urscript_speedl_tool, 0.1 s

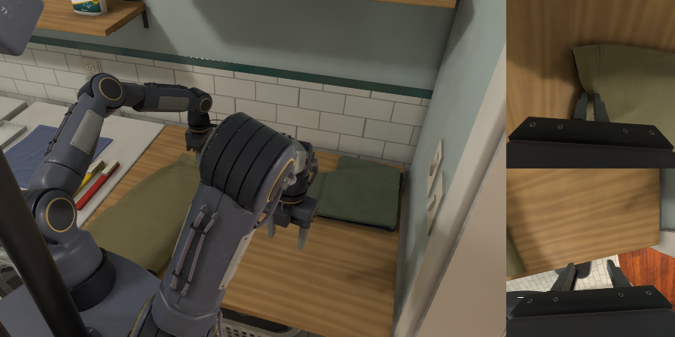R 69 726 638, -1 100 0, 89 0 -46, 60. L -177 894 1114, -2 100 -7, -30 -8 -95, 11. Base. Camera 927, 0 64 77, 100 1 0

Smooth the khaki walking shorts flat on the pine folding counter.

speedl(in_tool([0.000, 0.000, 0.000, 0.00, 0.00, 0.00]), a=5) # right
rq_move(115) # right
speedl(in_tool([-0.002, 0.030, -0.052, 0.00, 0.00, 0.00]), a=5) # left
rq_move(239) # left
set_base([0.000, 0.000, 0.00])
